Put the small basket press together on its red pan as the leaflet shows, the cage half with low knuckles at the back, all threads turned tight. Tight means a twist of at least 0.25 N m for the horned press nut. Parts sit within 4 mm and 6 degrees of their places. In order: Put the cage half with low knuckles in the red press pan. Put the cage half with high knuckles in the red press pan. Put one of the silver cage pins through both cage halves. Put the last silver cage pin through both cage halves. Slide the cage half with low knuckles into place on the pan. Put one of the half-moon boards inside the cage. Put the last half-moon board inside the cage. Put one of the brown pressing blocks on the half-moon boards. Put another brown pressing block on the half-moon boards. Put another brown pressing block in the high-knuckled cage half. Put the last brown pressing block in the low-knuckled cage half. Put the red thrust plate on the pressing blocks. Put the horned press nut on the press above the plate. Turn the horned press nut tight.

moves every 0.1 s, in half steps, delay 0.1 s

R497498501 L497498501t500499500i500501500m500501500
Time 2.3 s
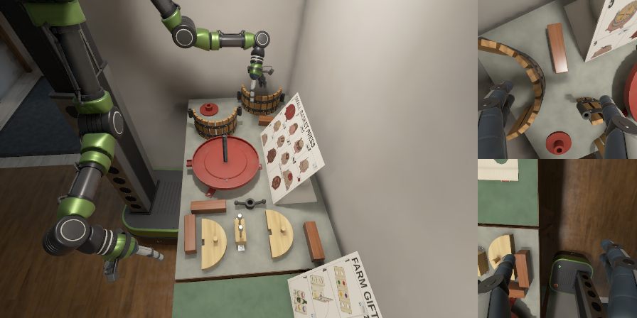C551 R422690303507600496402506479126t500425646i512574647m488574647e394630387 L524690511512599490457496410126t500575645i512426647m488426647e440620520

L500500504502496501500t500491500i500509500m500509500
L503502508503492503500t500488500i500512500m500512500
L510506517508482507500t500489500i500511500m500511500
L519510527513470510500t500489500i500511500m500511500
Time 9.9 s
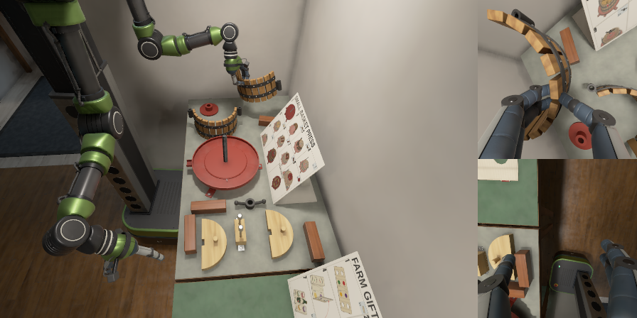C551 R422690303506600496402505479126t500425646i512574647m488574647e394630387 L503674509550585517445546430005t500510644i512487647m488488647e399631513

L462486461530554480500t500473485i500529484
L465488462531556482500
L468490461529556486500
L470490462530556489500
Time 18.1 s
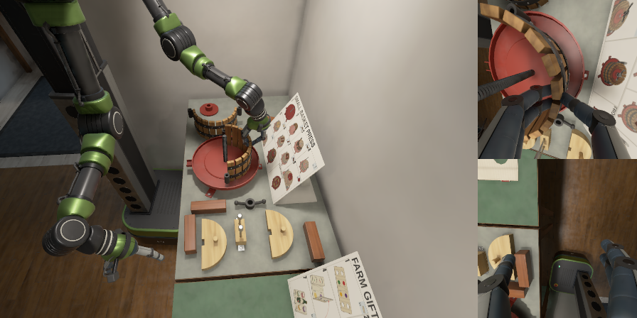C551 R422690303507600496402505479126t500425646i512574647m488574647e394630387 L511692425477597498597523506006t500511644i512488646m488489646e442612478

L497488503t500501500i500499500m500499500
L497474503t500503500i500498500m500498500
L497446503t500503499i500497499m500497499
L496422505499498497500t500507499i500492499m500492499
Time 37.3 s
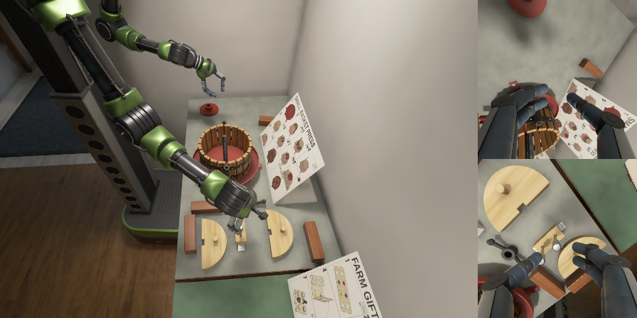C551 R501697338495600492446491416045t500468645i512531647m488531647e426621378 L475676495541591490588464532028t500523645i512478646m488478646e359621532

hold
R500498500
hold
hold
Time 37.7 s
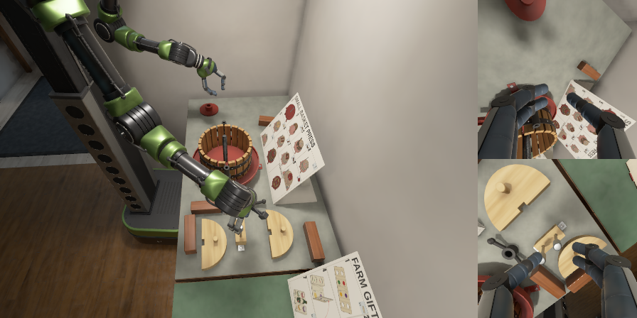C551 R501697338496600492447491416045t500468645i512531647m488531647e426621378 L475676496541591491587464533028t500523645i512478646m488478646e359621531

hold
R495496502
hold
hold
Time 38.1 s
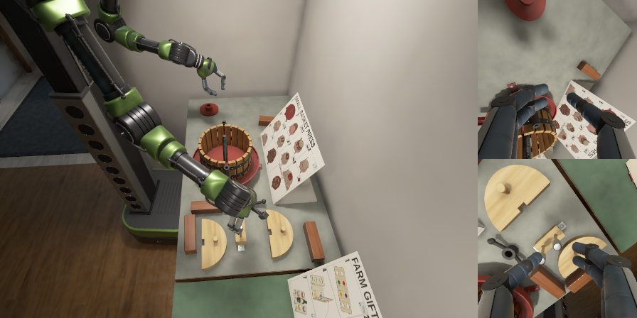C551 R501697338496600492447491416045t500468645i512531647m488531647e426621378 L475676496541591491587464533028t500523645i512478646m488478646e359621531

R497498501
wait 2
R497508501t500504500i500495500m500495500
R498518499
R498534499t500505500i500495500m500495500
R498544499t500504500i500495500m500495500
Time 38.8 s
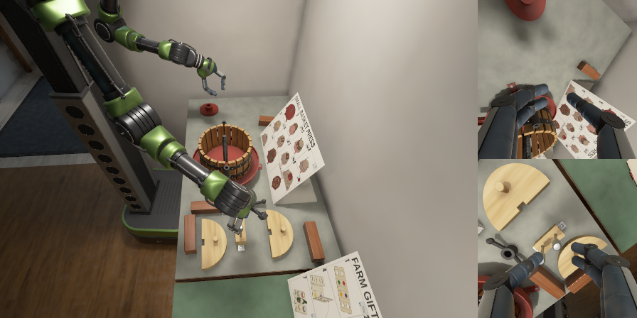C551 R501699338496600492447491416039t500471645i512527647m488527647e427621378 L475676496541591491587464533028t500523645i512478646m488478646e359621531

R497544501502500501500t500504500i500495500m500495500
R497534501t500504500i500495500m500495500
R498518499t500504500i500495500m500495500
Rt500504500i500495500m500495500
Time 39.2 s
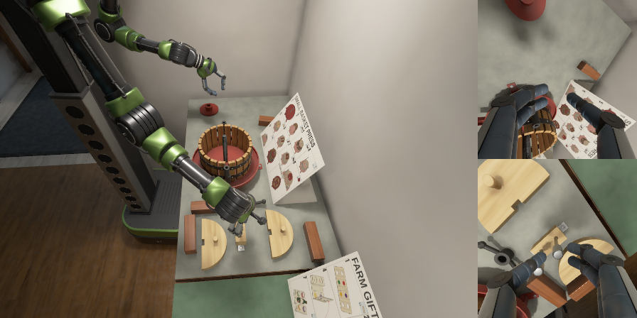C551 R501706338495600493447492416029t500476645i512522647m488522647e429619376 L475676496541591491587464533028t500523645i512478646m488478646e359621531

Rt500504500i500495500m500495500
R499498502t500504500i500495500m500495500
Rt500504500i500495500m500495500
Rt500504500i500495500m500495500
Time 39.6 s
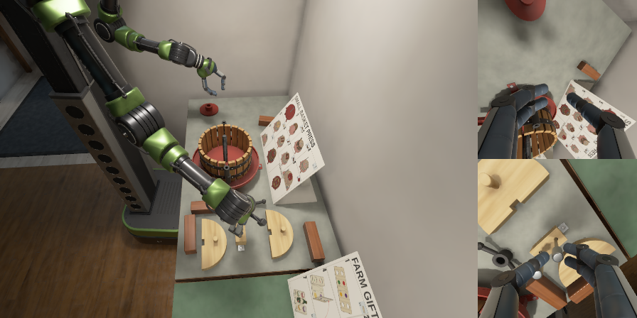C551 R501707338495600493447492416019t500480645i512516647m488516647e429619375 L475676496541591491587464533028t500523645i512478646m488478646e359621531

Rt500504500i500495500m500495500
Rt500504500i500495500m500495500
Rt500504500i500495500m500495500
Rt500501500i500499500m500499500
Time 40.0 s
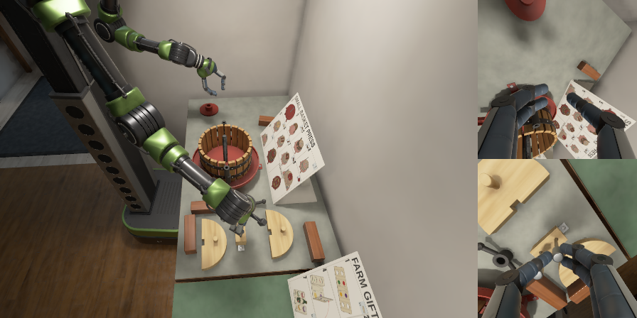C551 R501707338495600493447492416010t500484646i512511647m488511647e429619376 L475676496541591491587464533028t500523645i512478646m488478646e359621531

Rt500512495i500490496m500490496
Rt500524487i500481490m500481490
Rt500532480i500474485m500474485
Ri500475486m500476486
Rt500529483i500475486m500476487
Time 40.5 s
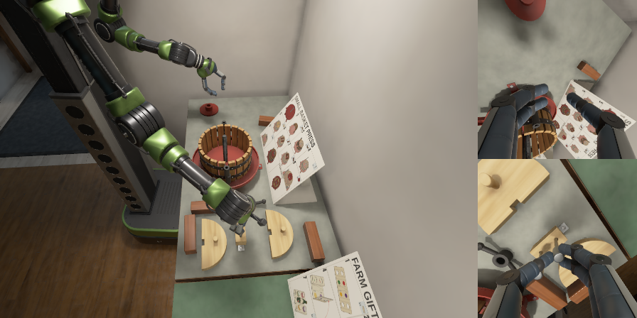C551 R501707338495600493447492416004t500488643i512510646m488509646e429619376 L475676496541591491587464532028t500523645i512478646m488478646e359621531

R497494501
R497486503
R497472503
R499454502
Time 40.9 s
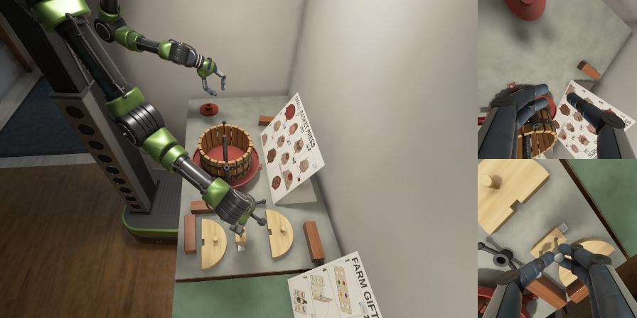C551 R501704338495600493447492416004t500488644i512510646m488509646e428620376 L475676496541591491587464532028t500523645i512478646m488478646e359621531

R499436502
R499420502
R497410503
R497394503500502500500
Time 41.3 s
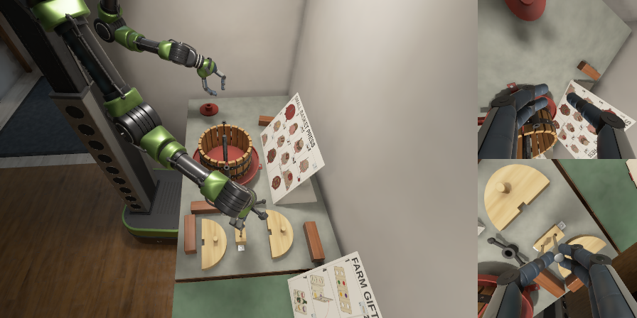C551 R501692338496600493447492416004t500488643i512510646m488509646e426622378 L475676496541591491587464533028t500523645i512478646m488478646e359621531

R497384507
R495376513499506502500
R494376521499508502500
R487392542500518500500
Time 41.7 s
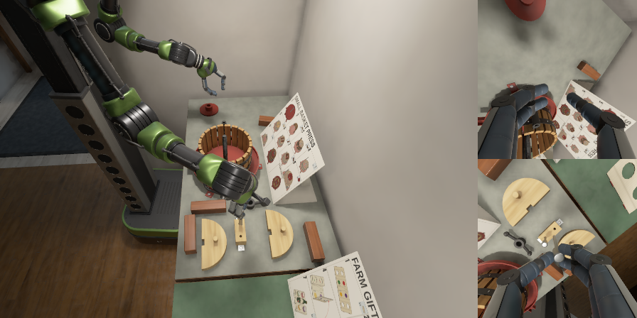C551 R500671340495600493444491418004t500488643i512510646m488509646e424623380 L475676496541591491587464533028t500523645i512478646m488478646e359621531

R481414568500528500500
R475444595502542501500
R472466614501552498500
R469478621501558498500
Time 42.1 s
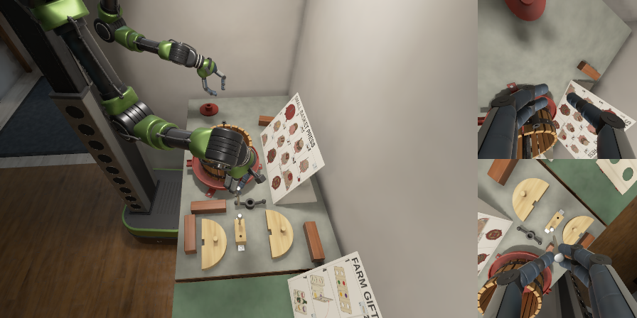C551 R497660354494600494427491432004t500488643i512510646m488509646e417627389 L475676496541591491587464533028t500523645i512478646m488478646e359621531

R468480623501560498500
R468486623501558498500
R469498621503550499500
R470508613502540501500
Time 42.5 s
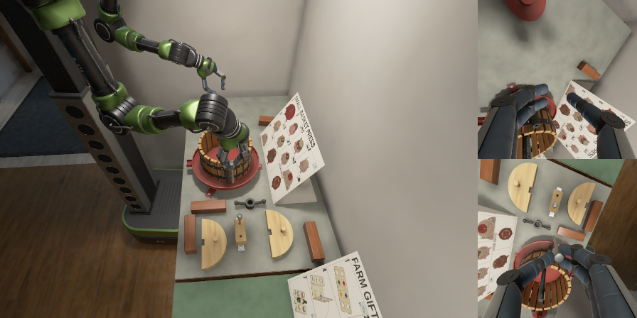C551 R492658376493600496408492461004t500488643i512510646m488509646e404630399 L475676496541591491587464533028t500523645i512478646m488478646e359621531

R473514599502530501500
R480514572501520503500t500528484i500474485
R485510548
R492506525
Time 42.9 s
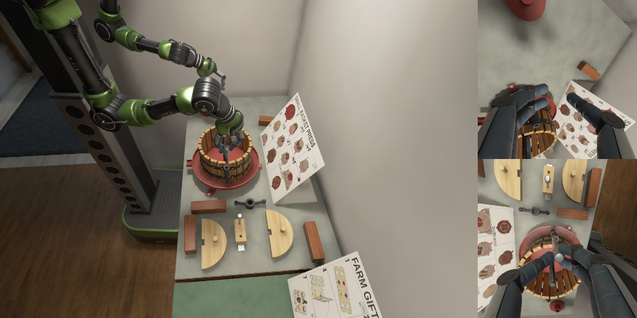C551 R488660390491600498404491475004t500488644i512510646m488509646e396631402 L475676496541591491587464533028t500523645i512478646m488478646e359621531

R496502511500502500500
R499500504
hold
hold
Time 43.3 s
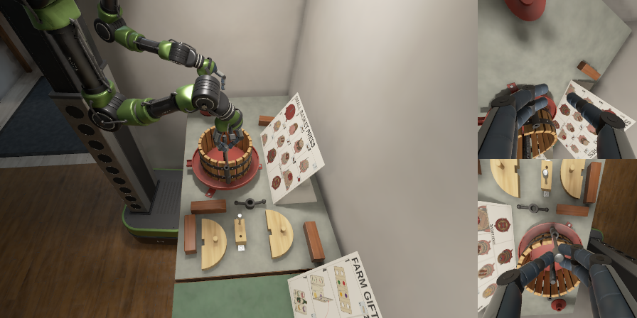C551 R488660392491600498403491476004t500488644i512510646m488509646e395631403 L475676496541591491587464533028t500523645i512478646m488478646e359621531

R497502501502500501500
R496506500501500503500
R496512500
R496514500499500502500
R497516501
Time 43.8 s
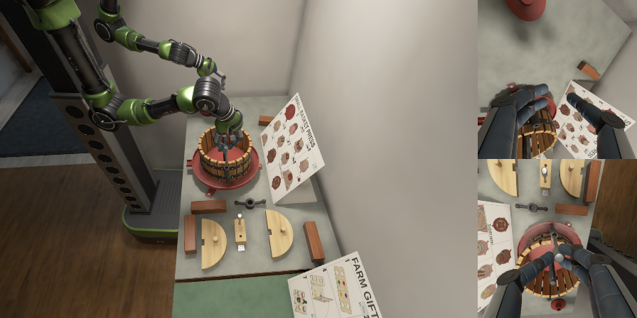C551 R488662392490599498404490476004t500488644i512510646m488509646e395631403 L475676496541591491587464533028t500523645i512478646m488478646e359621531

R498516499
R498516499
R498516499
R497520501
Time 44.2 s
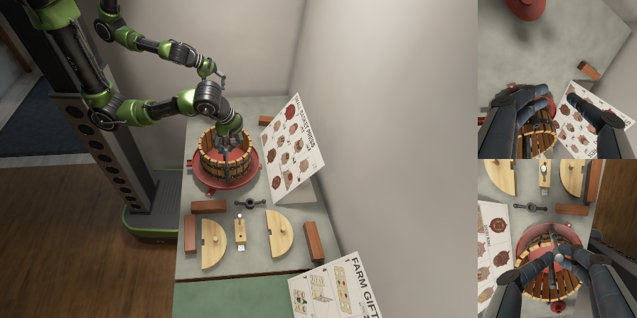C551 R488665392490599498404490476004t500488644i512510646m488509646e394631403 L475676496541591491587464533028t500523645i512478646m488478646e359621531

R497528501
R497536501
R498542499
R498546499
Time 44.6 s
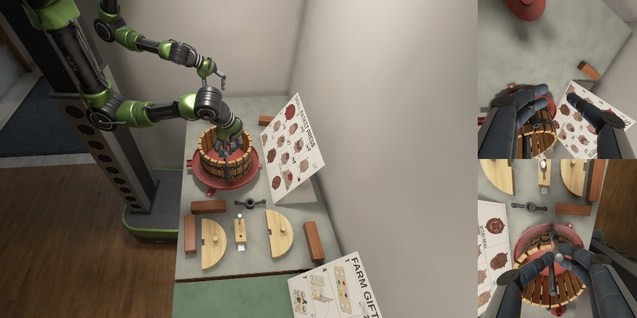C551 R488671392490599498404490476004t500488644i512510646m488509646e393631403 L475676496541591491587464533028t500523645i512478646m488478646e359621531

R498546499
R498548499
R498546499
R498542499
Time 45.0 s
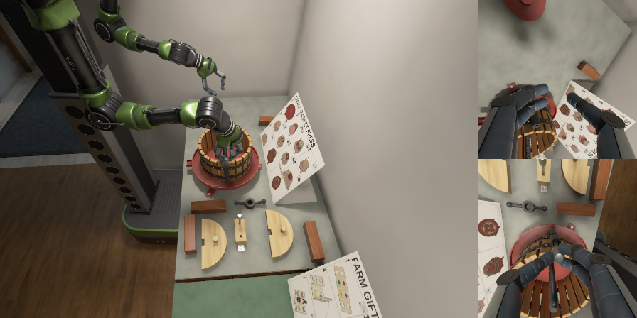C551 R488680392490599498404489476004t500488644i512510646m488509646e392631403 L475676496541591491587464533028t500523645i512478646m488478646e359621531

R497536501
R497526501
R497518501
Rt500527485i500473485
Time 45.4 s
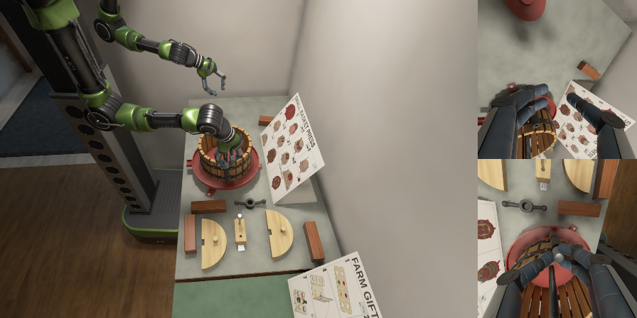C551 R488686392490599498404490476004t500488644i512510646m488509646e391631403 L475676496541591491587464533028t500523645i512478646m488478646e359621531

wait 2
R498500499t500514493i500486493m500487494
Rt500501500i500499500m500499500
Rt500499500i500501500m500501500
Rt500498500i500503500m500503500
Rt500497500i500504500m500504500
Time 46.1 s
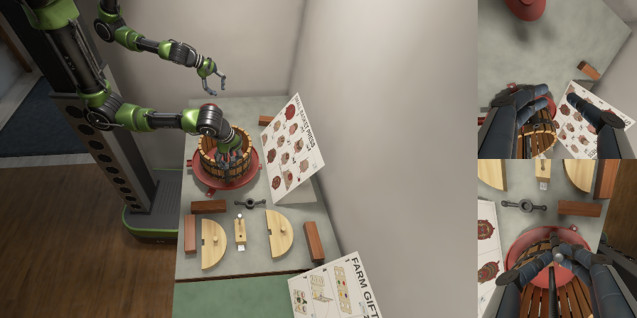C551 R488686392490599498404490476009t500485644i512512647m488511646e391631403 L475676496541591491587464533028t500523645i512478646m488478646e359621531

Rt500492500i500511500m500511500
Rt500480501i500521500m500522500
Rt500483501i500518500m500519500
Rt500490501i500511500m500512500
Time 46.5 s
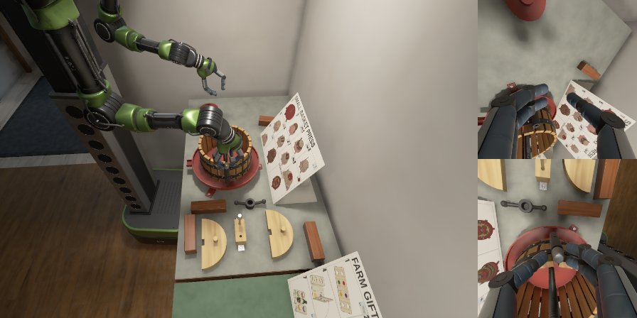C551 R488686392490599498404490476041t500470645i512528647m488528646e391631403 L475676496541591491587464533028t500523645i512478646m488478646e359621531

hold
R499494502
R500484500
R499466497500498496500
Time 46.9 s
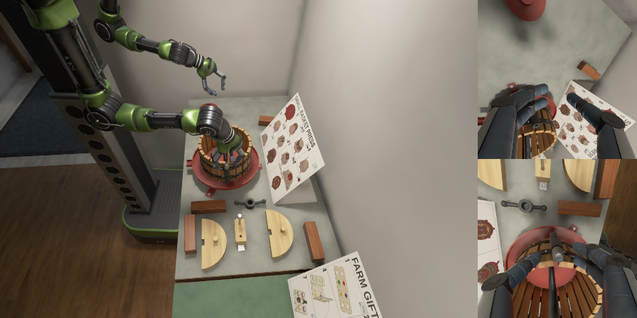C551 R488685392490599498404490476047t500467645i512531647m488531646e391631403 L475676496541591491587464533028t500523645i512478646m488478646e359621531

R499446491499496491500
R501450481496490477500
R504472467494482461500
R504498458491478453500
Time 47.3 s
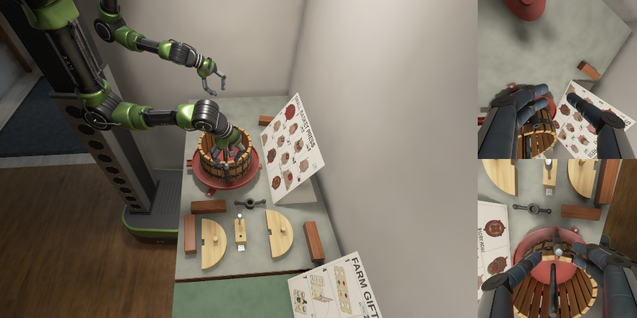C551 R489678389502600496405501470047t500467645i512531647m488531646e387631404 L475676496541591491587464533028t500523645i512478646m488478646e359621531

R503514454489476452500
R506520453487476456500
R509526452487476462500
R514530443483474472500
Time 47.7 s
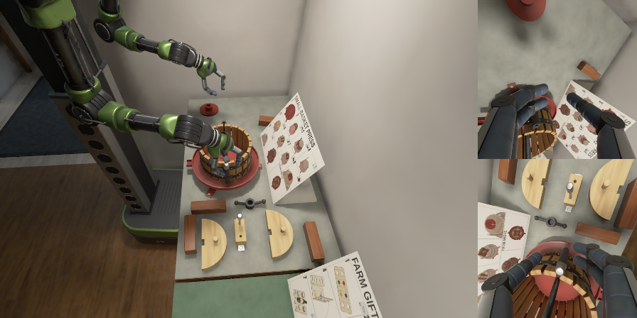C551 R491681380532594491415524454047t500467645i512531647m488531646e379630409 L475676496541591491587464533028t500523645i512478646m488478646e359621531

R519536432480470481500
R525540422478464496500
R528544410479458515500
R530544409484456535500
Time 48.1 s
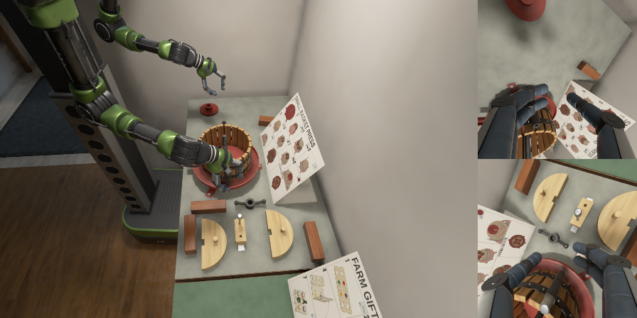C551 R495689365534593487428517433047t500467645i512531647m488531646e387631406 L475676496541591491587464533028t500523645i512478646m488478646e359621531

R531542413491460548500
R526534424498466553500
R522528435503472553500
R515518452504478545500
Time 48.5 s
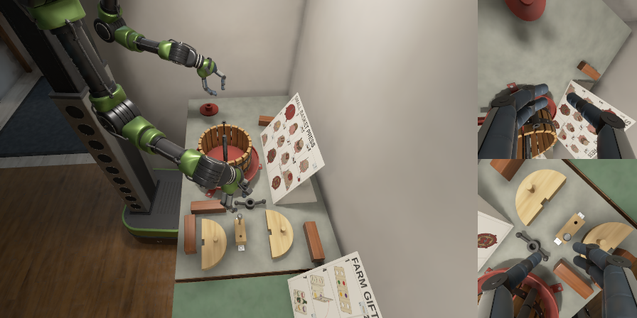C551 R499695353510599490440499420047t500467645i512531647m488531646e411628391 L475676496541591491587464532028t500523645i512478646m488478646e359621531

R510510470504486532500
R504504484503492519500
R500500494501496509500
hold
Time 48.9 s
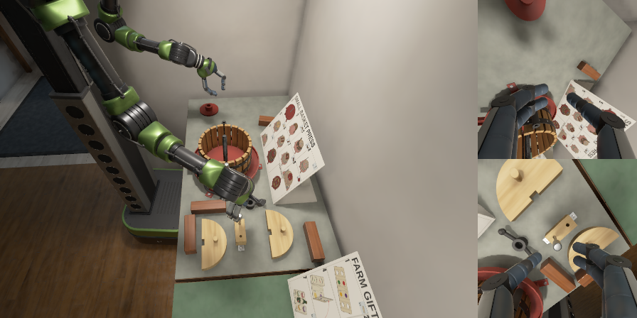C551 R500697349496600493446492416047t500467645i512531647m488531646e421625384 L475676496541591491587464532028t500523645i512478646m488478646e359621531

hold
hold
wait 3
R499500502
hold
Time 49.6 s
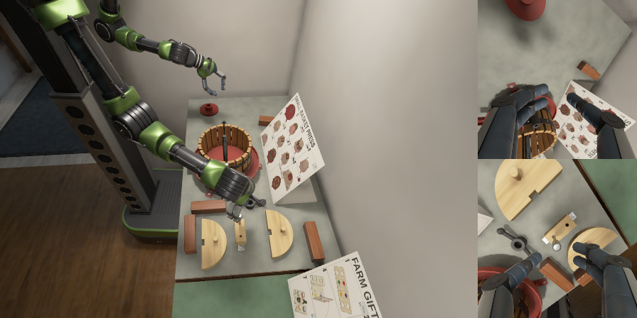C551 R500697349495600493446491416047t500467645i512531647m488531646e422624384 L475676496541591491587464533028t500523645i512478646m488478646e359621531

hold
hold
R497506501t500505500i500495500m500496500
R497518501
R497534501t500505500i500495500m500495500
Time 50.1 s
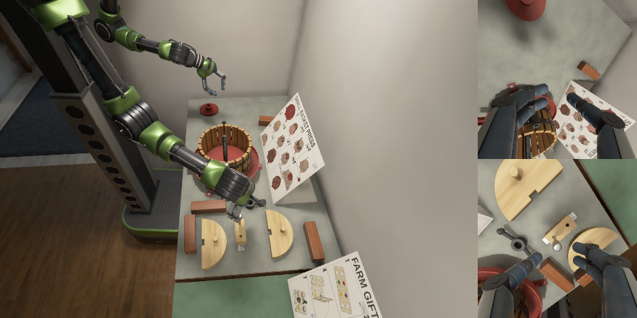C551 R500698349496600493446491416041t500471645i512529647m488529646e422624384 L475676496541591491587464533028t500523645i512478646m488478646e359621531

R497544501t500505500i500495500m500496500
R497542501t500505500i500495500m500496500
R497532501500500500500t500505500i500495500m500496500
Rt500505500i500495500m500496500
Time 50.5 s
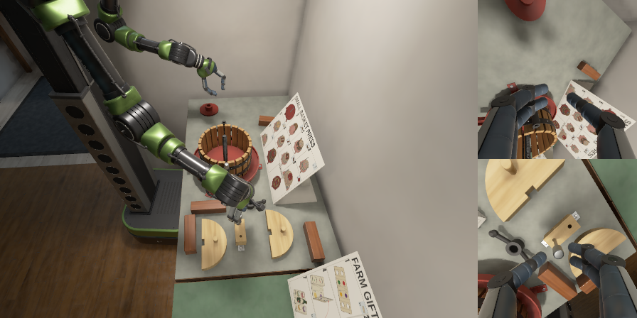C551 R500706349495600493446491416031t500476645i512523647m488525646e424623383 L475676496541591491587464533028t500523645i512478646m488478646e359621531

Rt500505500i500495500m500496500
R499500502500500500500t500505500i500495500m500496500
Rt500505500i500495500m500496500
Rt500505500i500495500m500496500
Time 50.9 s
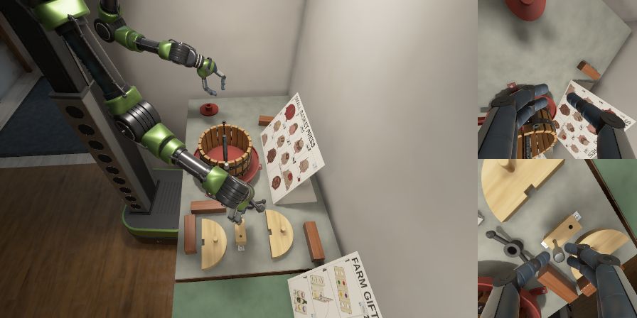C551 R500707349495600493446491416020t500482645i512518647m488520646e424623383 L475676496541591491587464533028t500523645i512478646m488478646e359621531

Rt500505500i500495500m500496500
Rt500505500i500495500m500496500
Rt500505500i500495500m500496500
Rt500505500i500495500m500496500
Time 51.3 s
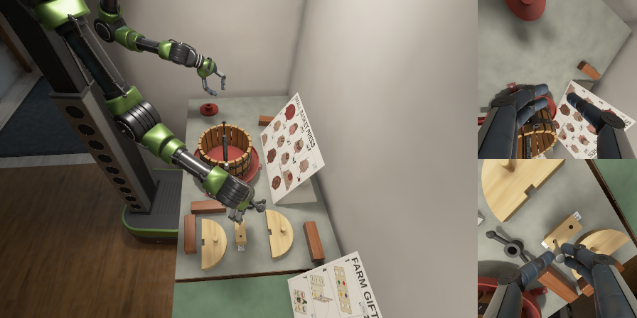C551 R500707349495600493446491416010t500487646i512512647m488516647e424623383 L475676496541591491587464533028t500523645i512478646m488478646e359621531

Rt500505498i500496498m500496499
Rt500517491i500487494m500486495
Rt500528482i500478488m500477489
Rt500530480i500476487m500474487
Rt500528482i500480490m500472486
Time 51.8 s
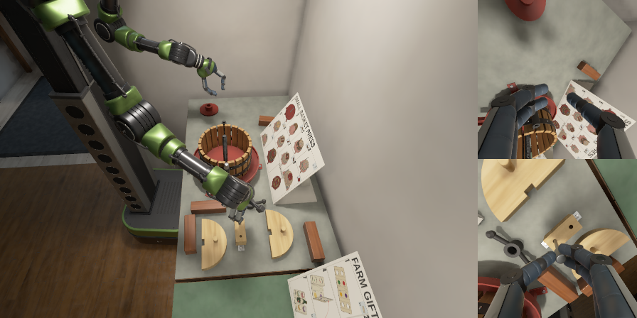C551 R500707349495600493446491416002t500492643i512505644m488516647e424623383 L475676496541591491587464533028t500523645i512478646m488478646e359621531

Ri500492496m500469484
R498494499t500523486i500498500
R497484501t500518491i500503503m500473488
R497470501t500517491i500505503m500474488
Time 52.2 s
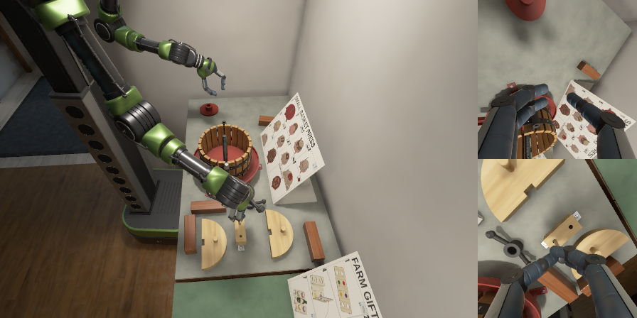C551 R500706349495600493446491416000t500494642i512498641m488518647e424623383 L475676496541591491587464533028t500523645i512478646m488478646e359621531

R499450502
R499432502m500473487
R499412502t500519489i500502502m500470485
R497398503t500522487i500499501m500467483
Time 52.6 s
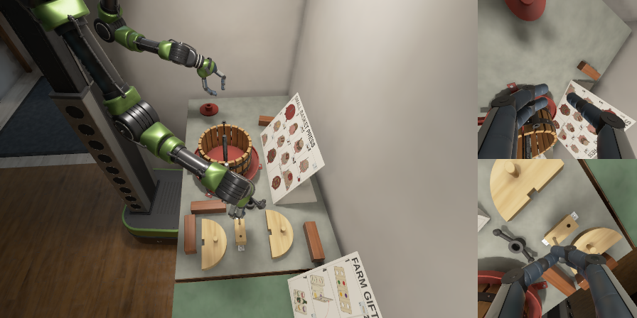C551 R500697349495600493446491416000t500494643i512499641m488518647e422624385 L475676496541591491587464533028t500523645i512478646m488478646e359621531

R498382506t500524484i500497499m500465480
R499374513500498500500
R501370524500494500500i500498499
R504372538499492502500i500499500
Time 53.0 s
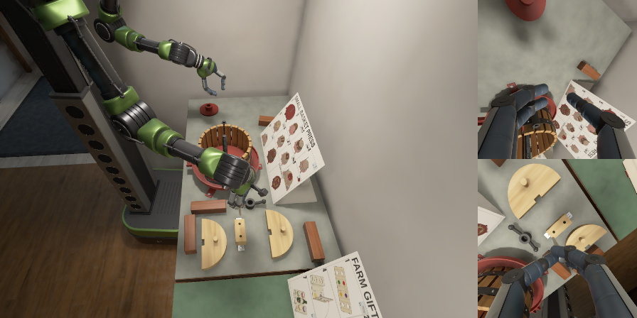C551 R500677351496600492447491416000t500494642i512499641m488518647e420625386 L475676496541591491587464533028t500523645i512478646m488478646e359621531

R507386563497488501500
R508406587497482501500
R509438611496476499500
R510466627496474499500t500524485i500500501m500464479
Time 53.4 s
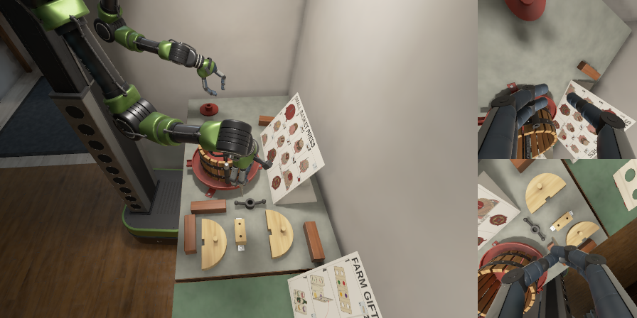C551 R502658362496599490454490412000t500494642i512499641m488518647e422625389 L475676496541591491587464533028t500523645i512478646m488478646e359621531

R507486634496470499500
R500494636498468499500
R489500636498464499500
R479502634499460502500t500523485i500501502m500464478
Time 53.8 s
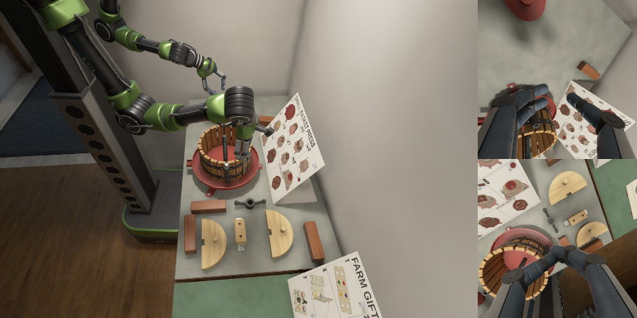C551 R503655385499599487471488405000t500494642i512499641m488518647e420627397 L475676496541591491587464533028t500523645i512478646m488478646e359621531

R469502632500458500500
R459504630500456500500
R453504628502460501500
R451506627502464501500i500502502
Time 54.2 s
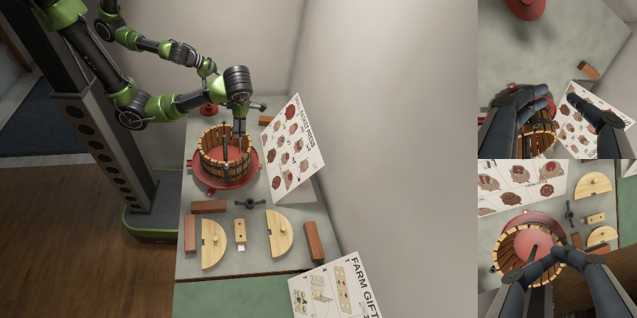C551 R497656411503599486499486401000t500494642i512499642m488518647e415628403 L475676496541591491587464533028t500523645i512478646m488478646e359621531

R452504625504472501500
R454504626503480503500i500503503m500463477
R456502627505490504500
R456502627505500504500
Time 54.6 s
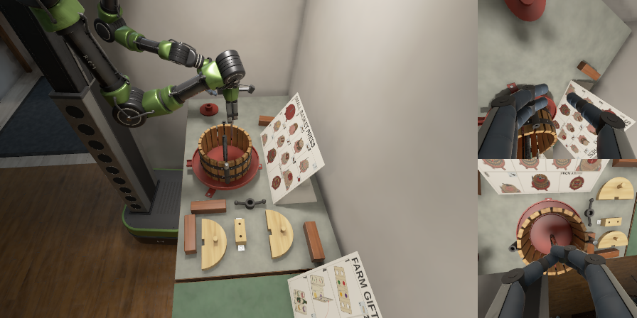C551 R491657431503599487513487402000t500494642i512499642m488518647e411629407 L475676496541591491587464533028t500523645i512478646m488478646e359621531

R459504619505508504500
R464508606506510502500
R473514578506510502500
R481516546t500523486i500504503m500463476
